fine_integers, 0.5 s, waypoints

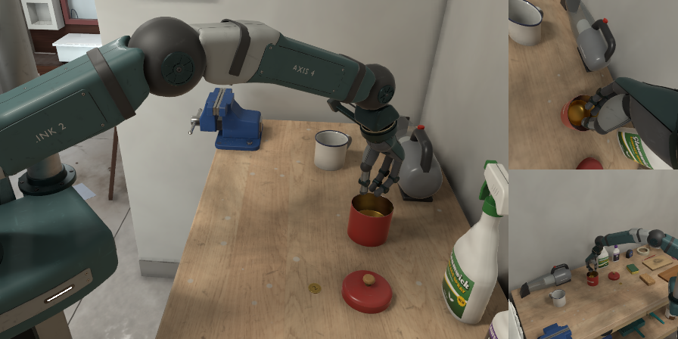R 216 695 923, -7 -27 -96, 23 93 -28, 15, tips 15 32 124, 24 63 126, 6 61 125. Camera 633 34 1434, -65 55 -53, 64 77 1
21632,69534,92341,-3725,-30552,4310,1526,1493,3171,12438,2448,6283,12554,608,6111,12509

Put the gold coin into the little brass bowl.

21596,69537,93202,-3756,-30692,3587,1350,1493,3207,12439,2348,6144,12550,605,6162,12518
